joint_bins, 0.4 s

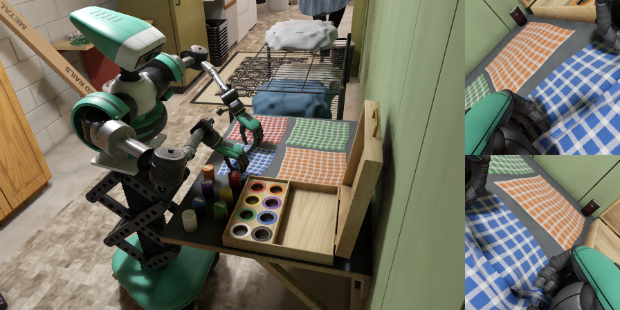R joints 89 25 -103 123 -149 82 -83, 407 48 29, 6 4 -100, 98 19 7, 24, tips 15 28 124, 21 66 125, 4 67 125, -13 67 122, -28 69 110. L joints 63 86 -76 135 47 -46 46, 414 232 28, -1 -3 -100, -95 31 0, 25, tips 14 -27 124, 21 -67 125, 4 -67 125, -12 -67 122, -27 -69 109. Torso joints 218. Base. Camera 777 -1036 837, -28 79 -55, 96 28 -8

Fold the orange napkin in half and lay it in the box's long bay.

130 129 131 130 132 130 127 78 128 127 128 128 129 128 128 128 128 129 129 128 128 128 128 130 129 130 130 133 126 126 80 129 129 128 128 127 128 128 127 128 128 127 128 128 128 128 128 128 128 128
